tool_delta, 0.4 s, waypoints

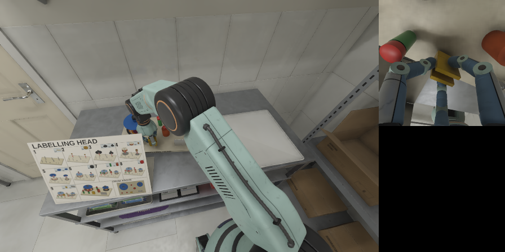R -204 651 453, 2 100 0, 100 -2 5, 22, tips 0 -18 146, 18 10 146, -17 10 146. Base. Head -12 50. Camera 1564, 0 76 65, 100 0 0

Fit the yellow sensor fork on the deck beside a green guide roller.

R500500509500500500485t500506498i485496493m516495492 B500500500
